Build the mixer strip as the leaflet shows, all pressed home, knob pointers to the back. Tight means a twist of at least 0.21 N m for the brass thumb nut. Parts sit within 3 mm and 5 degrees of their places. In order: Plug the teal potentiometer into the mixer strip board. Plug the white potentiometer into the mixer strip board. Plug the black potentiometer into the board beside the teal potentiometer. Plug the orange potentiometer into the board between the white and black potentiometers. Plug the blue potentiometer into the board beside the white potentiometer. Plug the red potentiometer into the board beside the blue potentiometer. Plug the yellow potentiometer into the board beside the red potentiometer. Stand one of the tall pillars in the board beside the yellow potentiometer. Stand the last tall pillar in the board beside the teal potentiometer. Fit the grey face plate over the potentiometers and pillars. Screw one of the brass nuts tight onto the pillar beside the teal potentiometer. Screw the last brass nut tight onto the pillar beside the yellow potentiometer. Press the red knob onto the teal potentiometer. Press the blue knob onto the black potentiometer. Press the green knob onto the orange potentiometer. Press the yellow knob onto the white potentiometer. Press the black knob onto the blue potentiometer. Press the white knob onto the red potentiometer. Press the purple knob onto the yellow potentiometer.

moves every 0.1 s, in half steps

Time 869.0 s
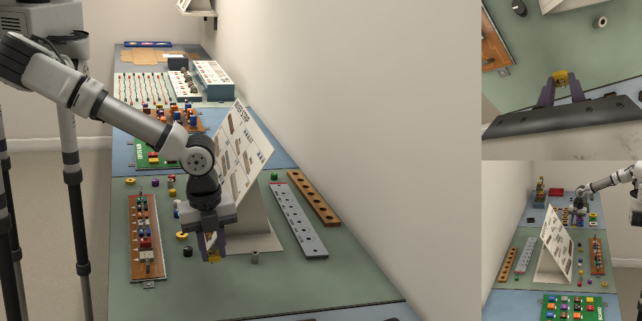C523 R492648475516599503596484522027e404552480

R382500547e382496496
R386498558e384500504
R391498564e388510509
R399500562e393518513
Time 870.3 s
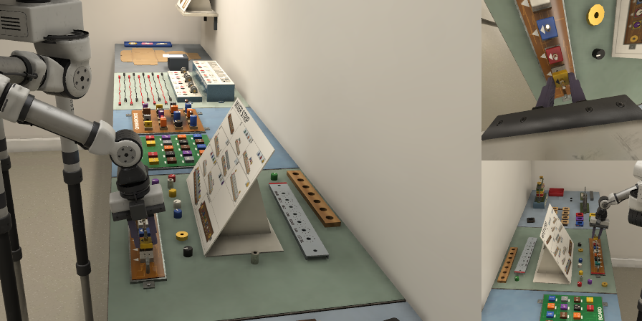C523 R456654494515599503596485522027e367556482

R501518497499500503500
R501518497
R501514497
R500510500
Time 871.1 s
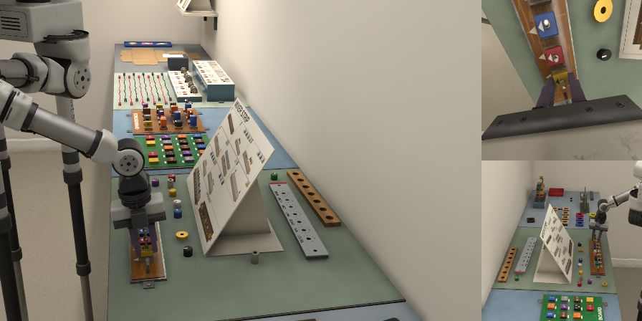C523 R457659493514599503596486522027e369559481

hold
R500508500
R500516500
R500518500
R500524500
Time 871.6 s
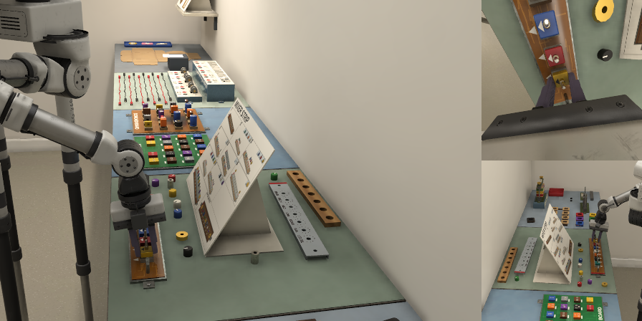C523 R457660493514599502596486523027e369560480

R500526500
R500522500
R500514500
R501506502
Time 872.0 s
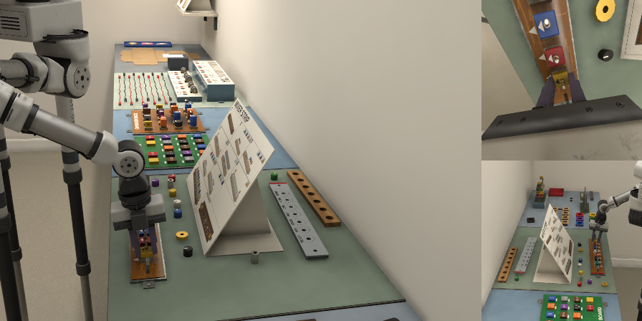C523 R456660493513599502596486523027e369560480

R501504502
hold
hold
R500502500
R500500500
R500498500
hold
R500496500
hold
hold
R500500500500500500500
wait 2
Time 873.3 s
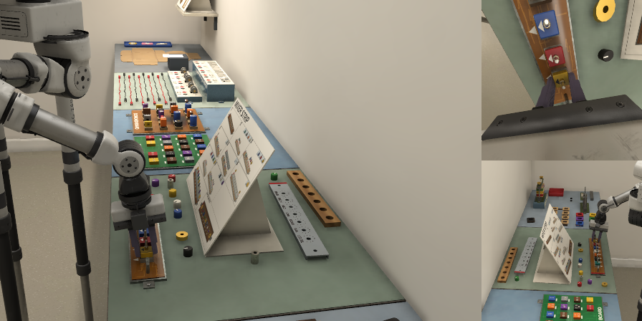C523 R456660493513599502597487523027e369559480

hold
R500500500500500500510
R500500500500500500508
hold
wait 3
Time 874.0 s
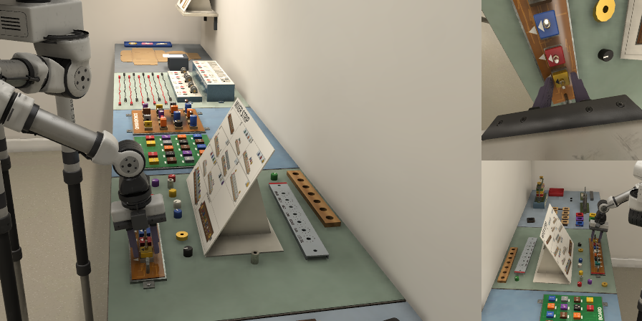C523 R457660493513599502597487523035e369559480

R500490500
R500468500502500499500
R504450498
R509446495500502500497
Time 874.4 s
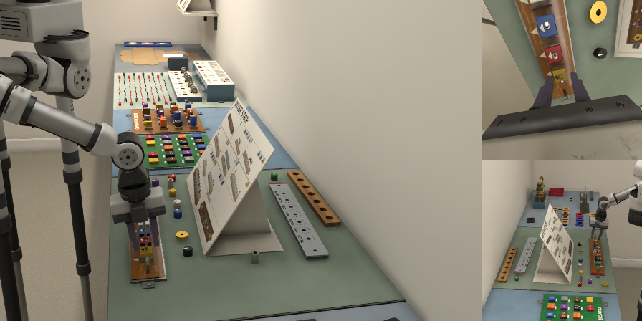C523 R457654493514599503596486522035e368556482

R524456485498510501500
R547474465496530502500
R565488455494550501500
R562498455490564503500e572500486
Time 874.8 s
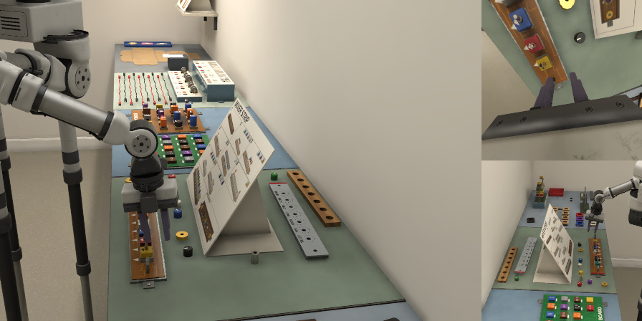C523 R466647487513599498599487502032e376552481

R553500460489570506500e567520484
R549500464489574508500e567520486
R545500466490574508500e579508493
R544500469491574509500
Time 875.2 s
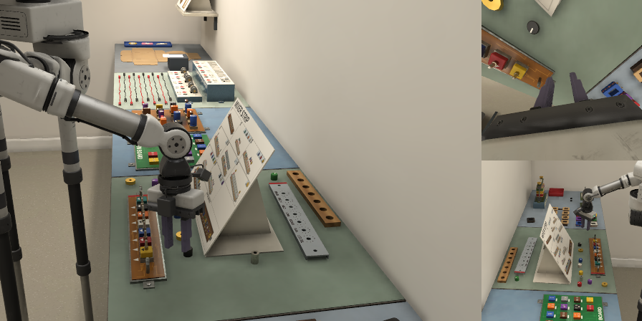C523 R477647479503599486587490451032e391555478

R545500473491574509500
R548500479492574511500
R550500484495574512500
R551500493497576511500
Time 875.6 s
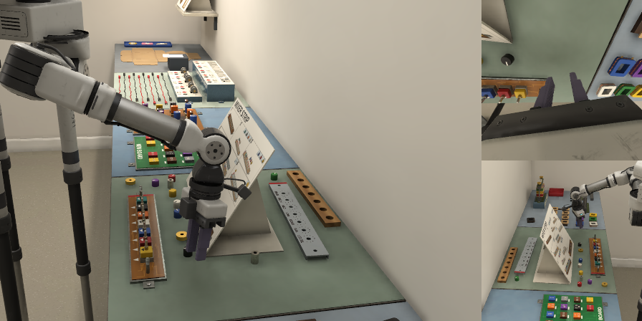C523 R487647474487598485549493413032e411557480

R551500502500576512500
R552500512500574512500
R549500523501574511500
R545500532503574510500
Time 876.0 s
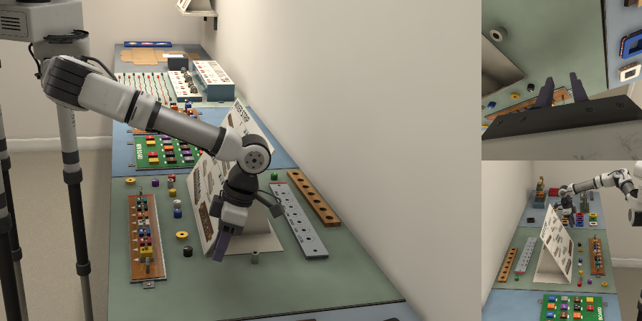C523 R498647477473596497494496400032e428562484

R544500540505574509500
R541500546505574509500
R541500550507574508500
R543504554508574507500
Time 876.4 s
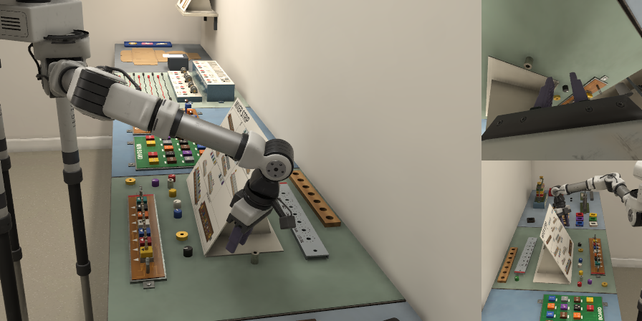C523 R507647487471594518443498418032e438568487

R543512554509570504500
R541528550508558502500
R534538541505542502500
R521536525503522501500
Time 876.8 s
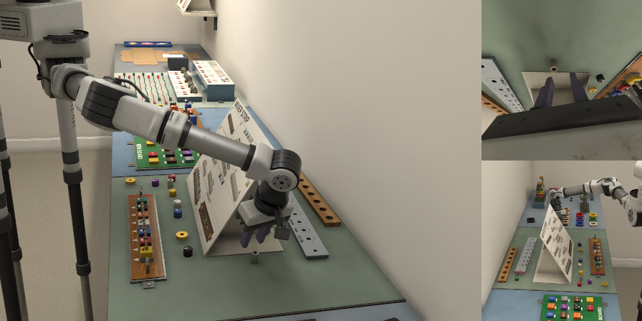C523 R516652497480592535413500450032e441574489

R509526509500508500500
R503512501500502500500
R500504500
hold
